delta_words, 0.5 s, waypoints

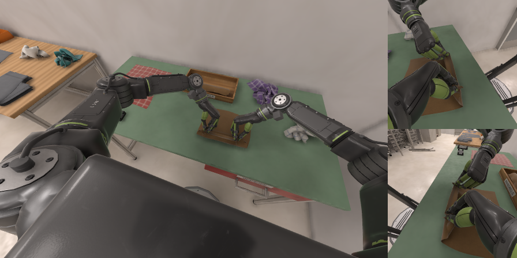R 196 527 280, -19 85 -48, -91 3 42, 0, tips 14 40 124, 22 50 126, 3 49 125, -13 47 122, -28 49 109. L 65 528 324, -16 85 -49, -97 -4 25, 0, tips 14 -38 125, 21 -50 126, 5 -50 126, -12 -47 122, -28 -49 109. Base. Head 20 58. Camera 1432, 0 85 53, 100 0 0

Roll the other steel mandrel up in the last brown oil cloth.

R right 7 down 10 away 18 tipnear 9 tipleft 3t505531485i497482492m502492496r500501500l500500500 L right 6 down 11 away 18 tipnear 9 tipleft 3t505469485i498519491m500509495r500500500l500500500 B500500500
